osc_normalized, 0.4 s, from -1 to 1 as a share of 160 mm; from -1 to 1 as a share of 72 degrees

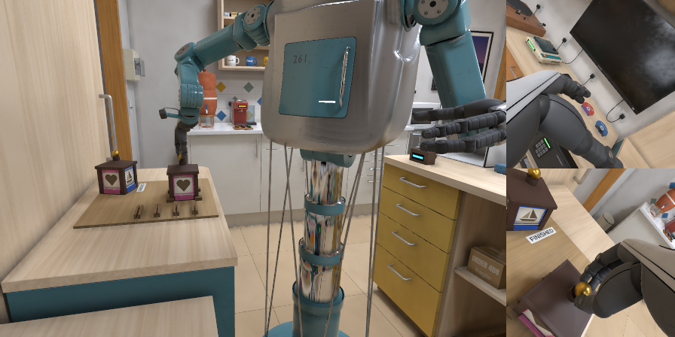R 207 -433 160, 1 0 -100, -47 -88 0, 18, tips 15 30 124, 24 63 125, 7 63 125. L 327 307 326, 29 -95 -15, -94 -31 16, 96, tips 15 12 123, 21 -106 124, 4 -106 125. Base. Camera 834 395 375, -75 -62 -25, -64 77 1

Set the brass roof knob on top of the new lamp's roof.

[0.003, -0.007, -0.003, -0.001, 0.001, -0.231, 0.97, 0.002, 0.044, -0.014, -0.004, -0.025, -0.009, 0.000, -0.020, -0.011, 0.000, 0.000, 0.000, 0.000, 0.000, 0.000, -1.00, 0.000, 0.000, 0.000, 0.000, 0.000, 0.000, 0.000, 0.000, 0.000, 0.000, 0.000, 0.000]
